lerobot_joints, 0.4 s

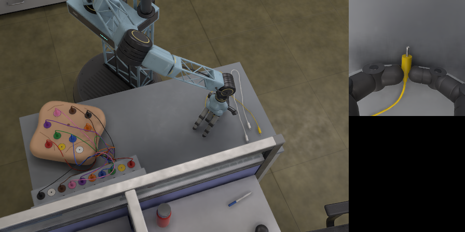R joints -62 74 56 85 -72 62 137, 18 756 4, 8 1 -100, 100 3 8, 5, tips 0 -16 156, 30 115 165, 0 12 159, -30 117 164. Torso joints 548. Base. Camera 952 1186 1811, -39 -28 -88, -67 74 6
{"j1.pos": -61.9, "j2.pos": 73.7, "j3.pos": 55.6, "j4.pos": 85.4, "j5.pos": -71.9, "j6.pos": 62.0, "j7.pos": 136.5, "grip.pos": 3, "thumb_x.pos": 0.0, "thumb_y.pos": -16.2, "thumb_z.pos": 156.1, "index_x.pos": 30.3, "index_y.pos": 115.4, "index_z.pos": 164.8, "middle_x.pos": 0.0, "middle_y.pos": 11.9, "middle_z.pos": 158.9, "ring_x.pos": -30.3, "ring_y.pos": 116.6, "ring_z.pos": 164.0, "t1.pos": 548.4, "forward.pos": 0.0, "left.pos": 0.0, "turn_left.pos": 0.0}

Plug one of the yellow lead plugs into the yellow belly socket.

{"j1.pos": -57.9, "j2.pos": 69.8, "j3.pos": 58.5, "j4.pos": 89.6, "j5.pos": -71.0, "j6.pos": 63.5, "j7.pos": 130.1, "grip.pos": 0, "thumb_x.pos": 0.0, "thumb_y.pos": -4.9, "thumb_z.pos": 151.1, "index_x.pos": 30.3, "index_y.pos": 102.1, "index_z.pos": 173.4, "middle_x.pos": 0.0, "middle_y.pos": -4.1, "middle_z.pos": 149.9, "ring_x.pos": -30.3, "ring_y.pos": 105.4, "ring_z.pos": 171.2, "t1.pos": 547.2, "forward.pos": 0.0, "left.pos": 0.0, "turn_left.pos": 0.0}
